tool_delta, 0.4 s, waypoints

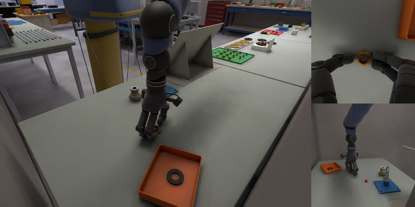R 1 422 465, -1 100 0, -47 0 -88, 47, tips 0 -35 159, 15 34 161, -15 34 161. Base. Camera 425, 0 55 83, 100 0 0

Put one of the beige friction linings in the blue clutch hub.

R500500500500500500489t500506500i500492500m500492500
